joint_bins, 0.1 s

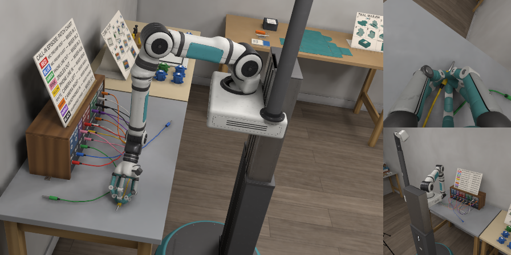R joints -21 70 109 -64 -43 109, 442 316 19, 7 68 -73, 92 -32 -21, 8, tips 0 -11 143, 10 -4 142, 5 8 141, -5 15 144, -13 -9 143. Torso joints 908. Camera 221 1493 1169, 0 -84 -55, -99 -8 13

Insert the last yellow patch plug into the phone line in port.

128 127 129 128 128 128 0 128 129 127 127 128 127 127 127 127 129 127 127 130 129 127 128
